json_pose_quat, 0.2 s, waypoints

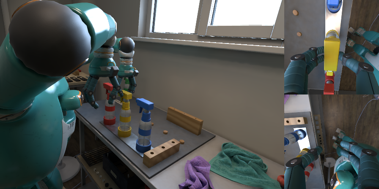R 278 -159 304, -1 0 -100, -87 -49 1, 42, tips 0 -30 146, 12 29 147, -12 29 146. L 382 108 248, 2 1 -100, -87 -50 -2, 25, tips 0 21 145, 12 -21 146, -12 -21 146. Base. Camera 292 -700 510, 20 93 -31, 98 -19 8
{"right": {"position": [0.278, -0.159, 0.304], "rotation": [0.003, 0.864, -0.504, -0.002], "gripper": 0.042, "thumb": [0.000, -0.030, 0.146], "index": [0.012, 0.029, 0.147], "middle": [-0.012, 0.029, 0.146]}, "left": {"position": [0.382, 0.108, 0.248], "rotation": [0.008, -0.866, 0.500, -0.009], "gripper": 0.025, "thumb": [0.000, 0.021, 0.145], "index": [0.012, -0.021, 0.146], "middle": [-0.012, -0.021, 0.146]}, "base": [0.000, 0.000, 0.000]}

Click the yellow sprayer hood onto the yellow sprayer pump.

{"right": {"position": [0.279, -0.159, 0.305], "gripper": 0.041}, "left": {"position": [0.382, 0.107, 0.247], "rotation": [0.010, -0.864, 0.504, -0.007], "gripper": 0.010, "thumb": [0.000, -0.013, 0.125], "index": [0.012, 0.007, 0.134], "middle": [-0.012, 0.006, 0.134]}}
